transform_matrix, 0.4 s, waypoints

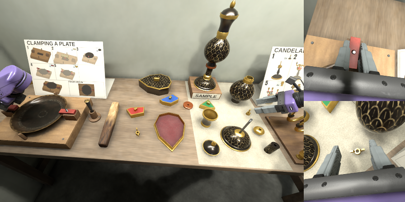R 586 -479 76, 36 61 -71, 86 -52 0, 60. L 499 656 115, 1 71 -70, 100 -1 0, 22. Base. Head 3 46. Camera 131 4 551, 70 3 -72, 5 -100 0
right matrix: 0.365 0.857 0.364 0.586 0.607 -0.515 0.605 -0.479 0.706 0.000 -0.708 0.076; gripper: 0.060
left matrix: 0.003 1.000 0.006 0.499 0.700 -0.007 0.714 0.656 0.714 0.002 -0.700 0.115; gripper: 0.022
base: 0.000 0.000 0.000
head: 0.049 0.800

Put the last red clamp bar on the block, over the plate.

right matrix: 0.365 0.857 0.363 0.586 0.607 -0.515 0.605 -0.479 0.706 0.000 -0.708 0.076
left matrix: 0.003 1.000 0.007 0.500 0.700 -0.007 0.715 0.656 0.715 0.002 -0.700 0.102; gripper: 0.000
